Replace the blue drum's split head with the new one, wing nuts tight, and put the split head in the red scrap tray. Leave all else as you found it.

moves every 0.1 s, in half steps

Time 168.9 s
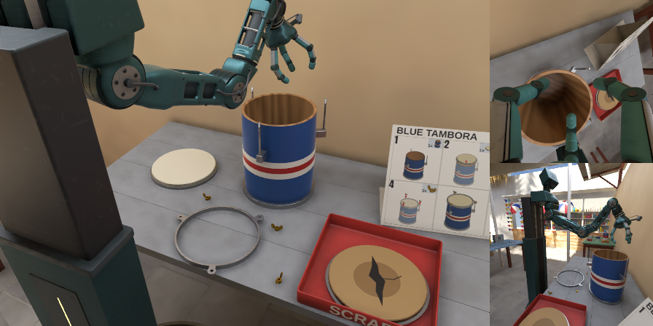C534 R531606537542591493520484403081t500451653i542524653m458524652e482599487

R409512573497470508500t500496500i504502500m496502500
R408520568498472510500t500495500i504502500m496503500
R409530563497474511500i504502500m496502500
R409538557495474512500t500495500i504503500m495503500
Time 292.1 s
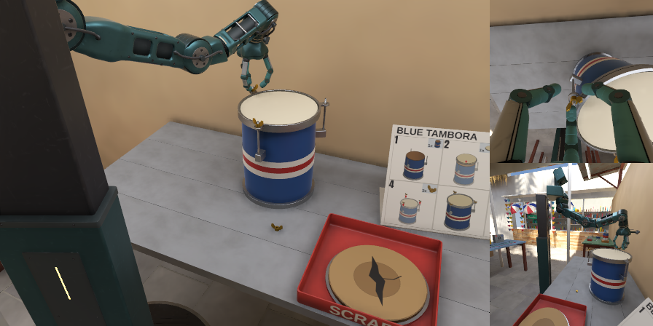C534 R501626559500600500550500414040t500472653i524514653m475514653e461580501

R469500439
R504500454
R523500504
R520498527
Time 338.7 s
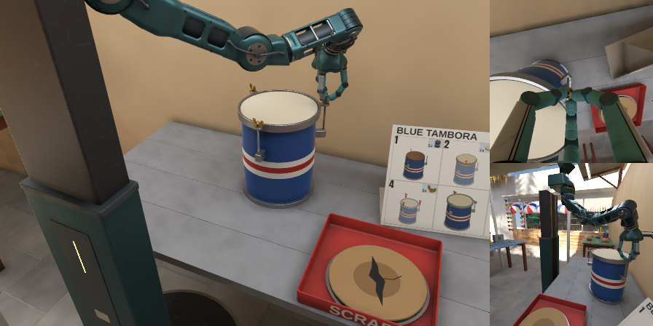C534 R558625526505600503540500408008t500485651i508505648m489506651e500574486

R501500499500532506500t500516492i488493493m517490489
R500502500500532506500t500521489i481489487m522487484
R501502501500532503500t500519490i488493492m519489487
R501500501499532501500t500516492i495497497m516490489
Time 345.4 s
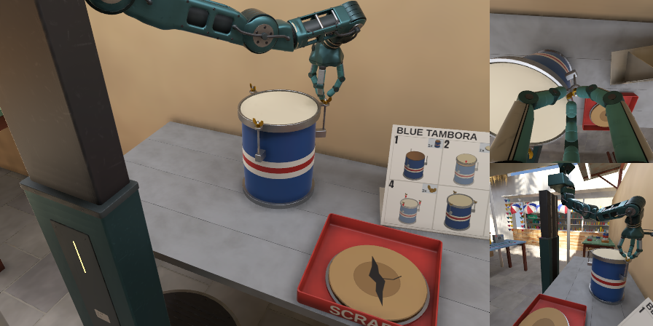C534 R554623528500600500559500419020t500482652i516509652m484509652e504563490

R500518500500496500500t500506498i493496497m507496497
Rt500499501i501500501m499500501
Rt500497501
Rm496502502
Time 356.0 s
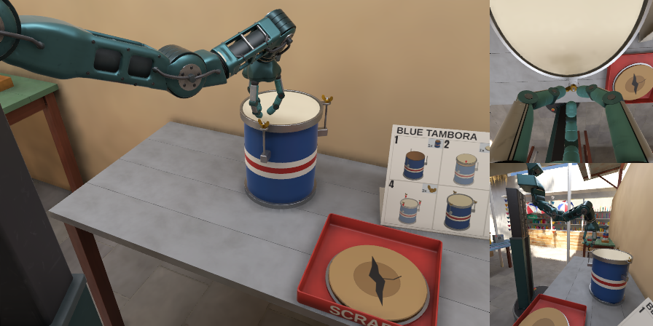C534 R507618494501600500547500412022t500481652i517510653m483510653e463570438

R501526504500554500500
R501528502500536500500i499499499m502499499
R501526502500518500500t500501500i499500500m501500500
R500520500
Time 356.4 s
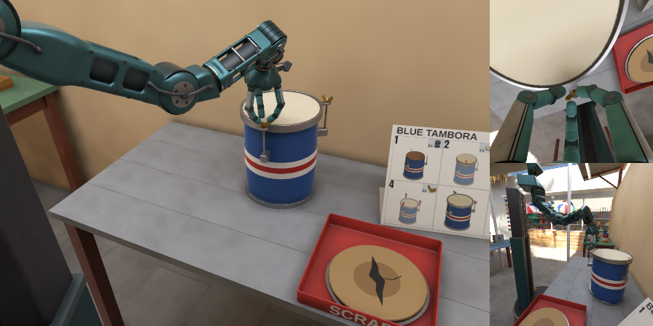C534 R507623494500600500519500402021t500481652i516509652m484509653e460577436

R500510500
hold
hold
hold
hold
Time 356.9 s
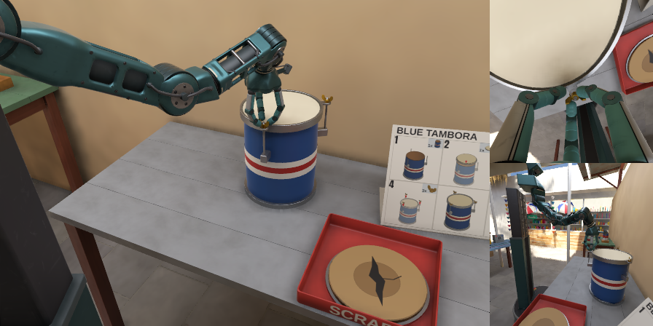C534 R507625494500600500519500402020t500482652i516509653m484509653e460577436

R500500500500514500500t500502500i497498500m503498500
R502500499500528500500t500503499i495497498m505497498
R502500499501532497500t500512495i485491492m515491492
R502500499501532497500t500519490i477487484m525486483
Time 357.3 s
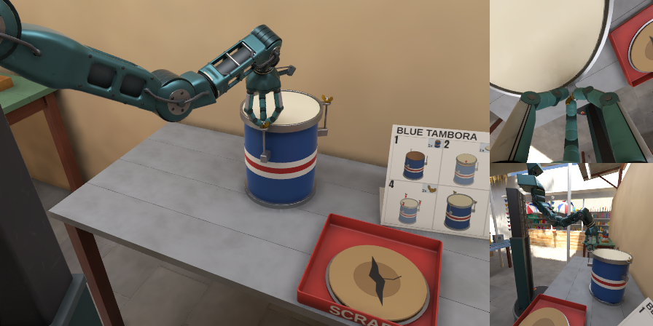C534 R508625494500600500503500400012t500486651i511506651m486508652e458580435

R503500501500532500500i478488484m525486482
R503500501500532500500t500507496i483490488m521488486
R503500503500532500500t500488507i504502502m498501501
R503500503500532500500i505503503m498501502
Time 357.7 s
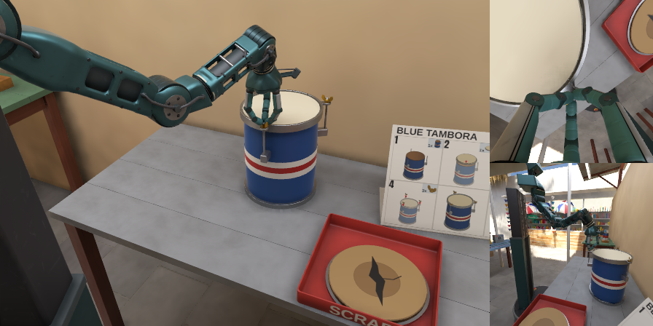C534 R508625494500600500480500402003t500495647i509505650m488507651e455583435

R503500501500532500500m498501502
R503502501499532498500i505503503
R502502499500532500500
R502502499500532500500m503498499
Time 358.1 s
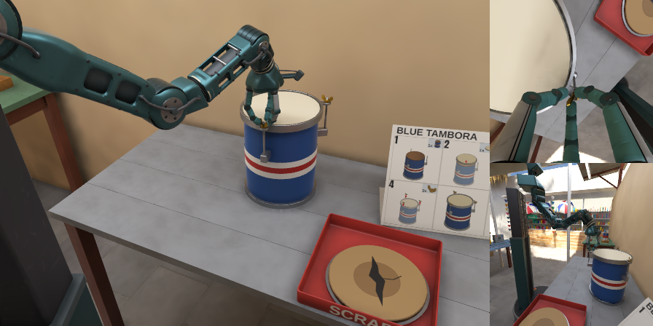C534 R509625494500600500455500411016t500485652i513507653m484509654e453584435

R501502497500532500500m504498498
R501502497499530498500m505497498
R500502500500518500500
R500500500500506500500m506497497
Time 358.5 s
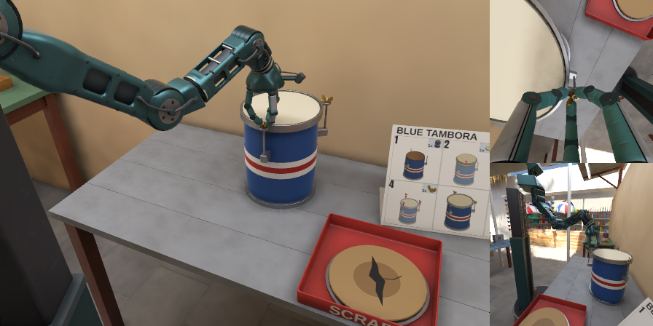C534 R509625494500600500440500420016t500485652i513508653m484509654e452585436

R500500500500502500500m507496497
R500502500
Rm508496496
R500500500500498500500t500497500i505503501m505497496
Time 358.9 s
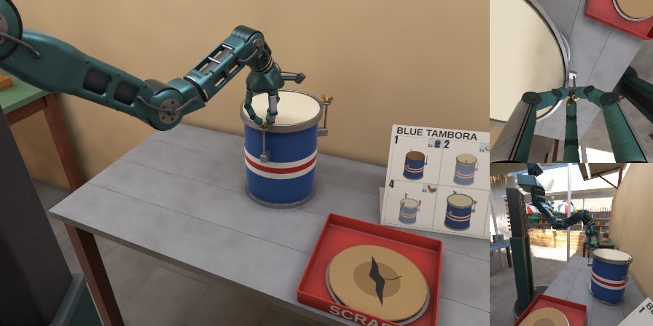C534 R509625494500600500440500420016t500485652i513508653m484509654e452585436

R501500502500490500500i506503501
R501500502500484500500t500496500i507504500m504498496
R501498502500482500500t500497500i508504500m502499497
R503492503502486499500t500496500i506504500m501500498
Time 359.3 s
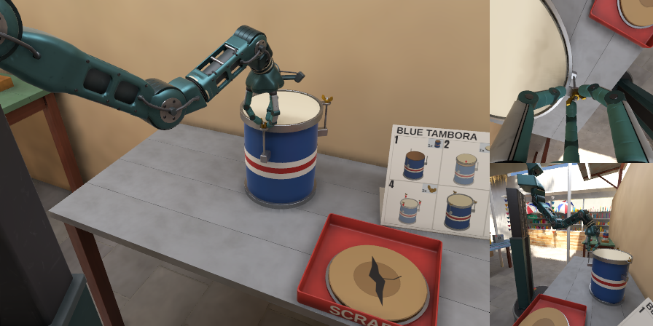C534 R509625494500600500450500413024t500481652i520512653m485509651e452585436

R503484503502492499500i502501500m500500499
R501478502i498499500m500500499
R500476500
R500482500498500501500m499500500
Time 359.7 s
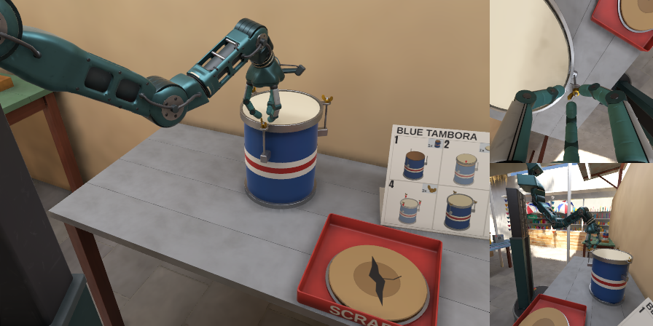C534 R509621494501600501452501412025t500478652i520511653m484509650e453584436

R500490500i498499500m498501502
Rm498501502
R498500501m498501502
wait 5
R498500501
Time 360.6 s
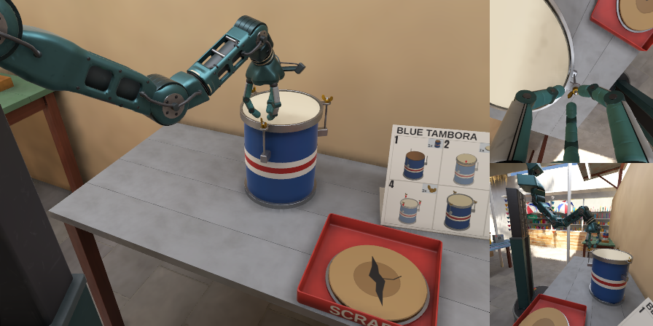C534 R509620494500600500452500412026t500478652i518511653m481511653e454583437

hold
hold
R500500500
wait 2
R499500498500484500500
R499500496500468500500t500501500
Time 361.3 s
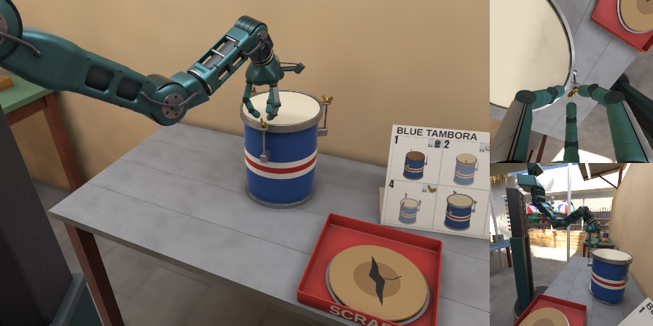C534 R509620494500600500456500410026t500478652i518511653m481511653e454583436

R500500494500448500500
R499502492500432500500
R499502490501426502500
R499500490501424502500i498499499m502499499
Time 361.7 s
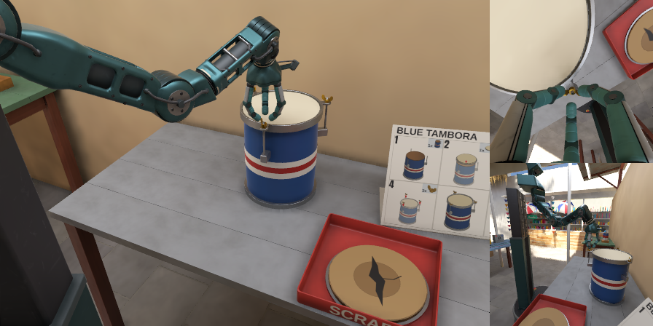C534 R508621493501600500493500400026t500479652i518511653m481511653e458579435

R499500490501424502500i499500500m501499500
R498500492500424500500
R498500492502424499500
R498502492500428500500t500502500i499499500m501499500
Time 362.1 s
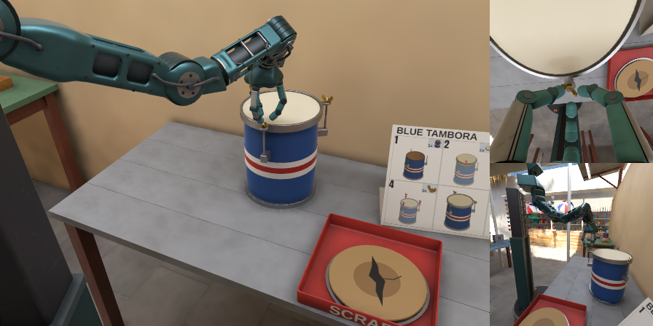C534 R508621491500600500553500415025t500479652i518510653m482510653e464570436

R498510492501446502500t500503499i495497498m505497498
R499518496500466500500t500502500i498499500m502499500
R499522498500484500500t500503499i495497498m505497498
R500518500t500500501i501501501m499501501
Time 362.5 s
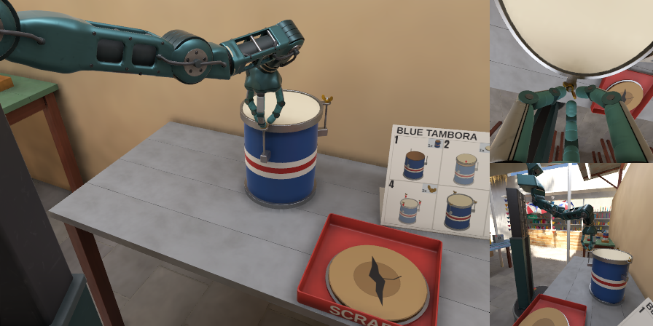C534 R508624490500600500575500434018t500482652i514508652m486508652e468561439

R500510500
hold
hold
R500500500500514500500t500504500i498499500m502499500
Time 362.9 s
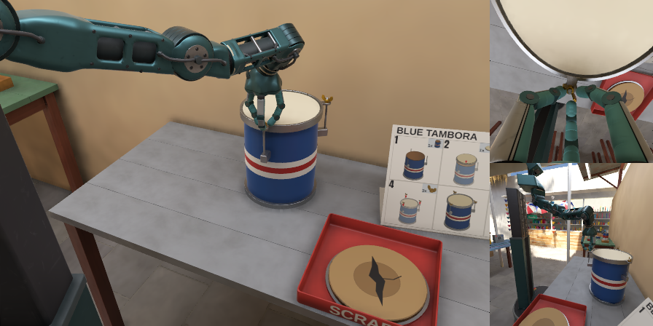C534 R508625490500600500575500434020t500481653i516509653m485509653e468560439

R499500503500526500500t500506498i493496497m507496497
R496502501500532500500t500507497i491495496m509495496
R498500501500532500500t500505497i494497497m506497497
R500500500500532500500t500501501i502501502m497502502
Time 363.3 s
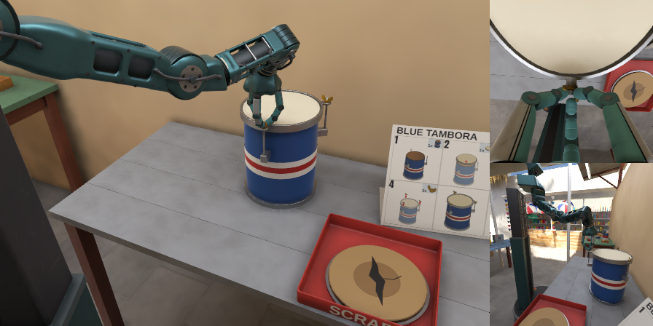C534 R507625490500600500560500420008t500485652i511507651m492505650e465570436

R500500500500532500500t500501500i499499500m498501502
R501500502499532498500t500505498i493496497m503498499
R501502502499532498500t500507496i491495495m507496496
R503502503500534500500t500504497i493496496m504498497
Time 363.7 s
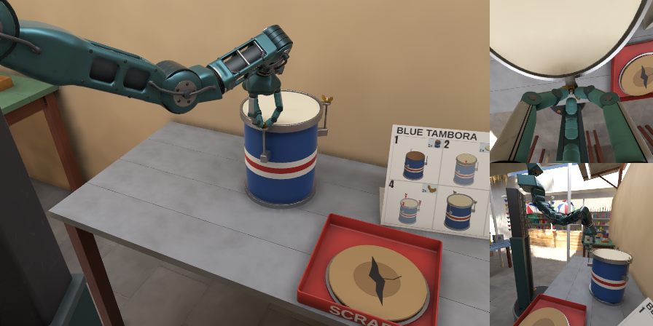C534 R506625490500600500540500408008t500486652i513508652m493504650e461576435

R503500501500534500500t500502499i495497497m499501500
R503500501500532500500t500501500i496498498m497502502
R503500501500532500500t500504498i493496496m500500501
R503500501499534498500t500505498i491495496m502499499
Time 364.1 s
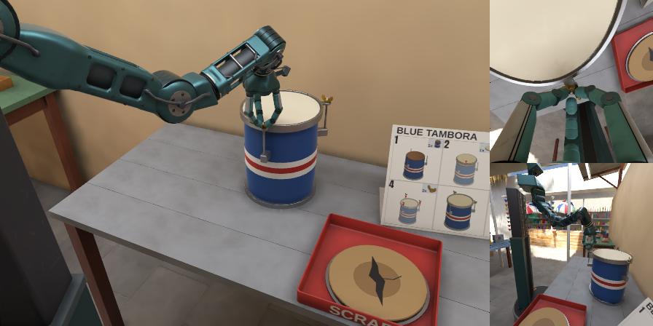C534 R506625491499600500517500401009t500486652i514508652m492504650e458581434

R503500503499534498500t500504498
R504500501500532500500i492496497m500500499
R504500501502532499500t500502499i493496497m499501501
R504500501501534497500
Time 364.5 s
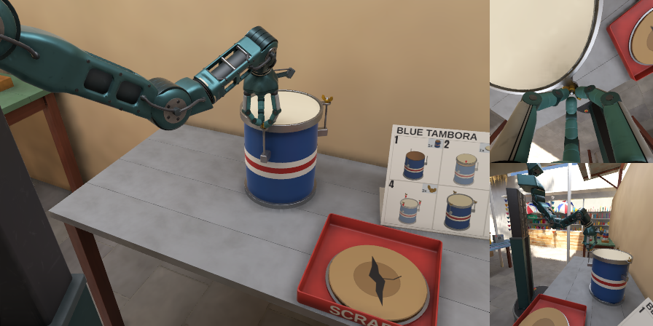C534 R506625491499600500494500400008t500487651i514508653m494504649e455584433

R504500501499534498500i494496497
R504500501500534500500t500501499m499501500
R504500501500534500500i494497497m499501500
R504500501500534500500
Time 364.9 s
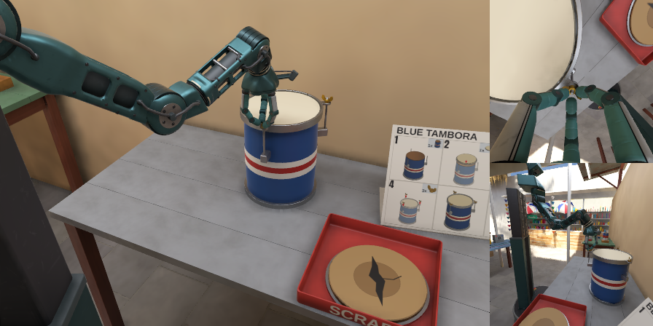C534 R505625492500600500470500405010t500487651i515509653m492504650e453587433

R504500501499534498500t500502499i492495496m501499500
R506500500499534498500t500505498i488493494m505497498
R506500500500530500500t500506497i486492493m506496496
R506500498500520500500m505497497
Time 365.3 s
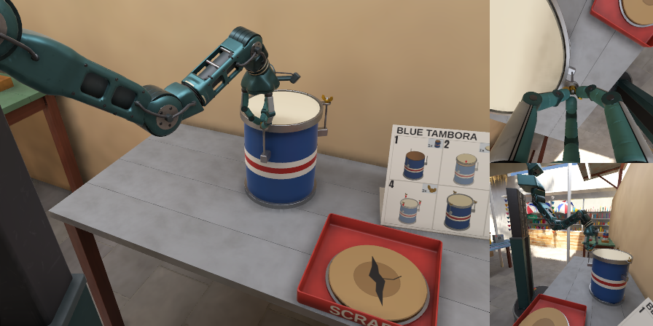C534 R506626492500600501449500414007t500488651i515509652m495503648e451588434

Rt500504498i488493494m501499499
Rt500503498i489494495m499500500
Rt500502499m499501501
Ri490494496
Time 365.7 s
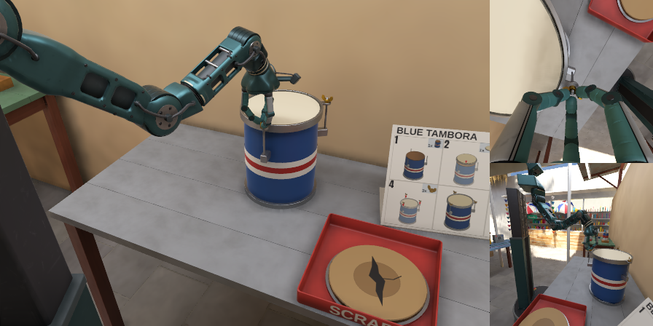C534 R506626492500600501446500416007t500488651i515509652m495503648e450588434

R503500497499494498500t500501500i492496497m497502502
R503500497499486498500t500497501i497498499m493504503
R503498495500482500500t500492502i502501500m488507504
R501496496500484500500t500494501i501500500m492505503
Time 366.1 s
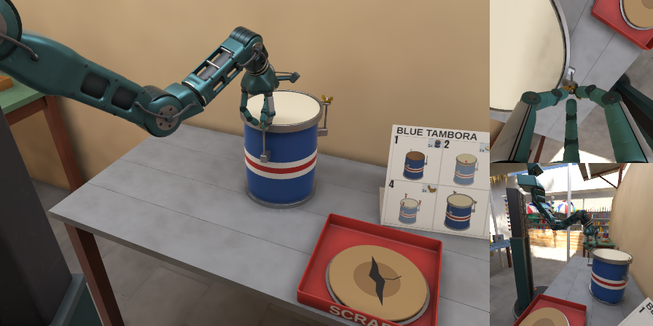C534 R505625492500600501455501411016t500484652i516509653m487508652e451588434

R501488497500490500500t500491501i504502500m493504502
R502482499t500493501
R502476499t500494501i502501500
R502478499t500497500
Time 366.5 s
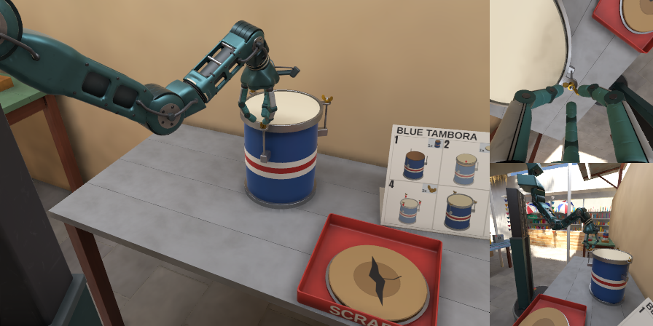C534 R506622492500600501458501409027t500476653i518511653m482510653e452587434

R500486500t500501500
Rt500503500
Rt500503500
hold
hold
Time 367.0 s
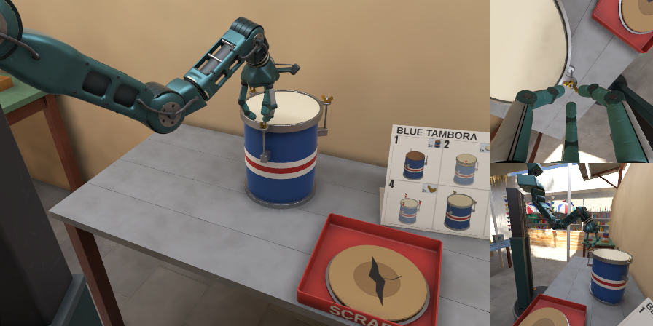C534 R506620492500600501458501409026t500479653i518511653m482510653e452586434

hold
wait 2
R500500500500484500500
R503500501499466498500
R506500500499448498500
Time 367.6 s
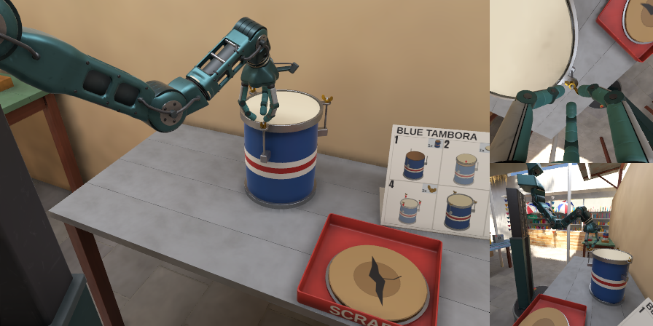C534 R506620492501600500474500404026t500479653i518511653m482510653e453585434

R508500499501434496500
R509500501501426496500
R509500501501426496500t500501500i499499500
R509500501501426497500
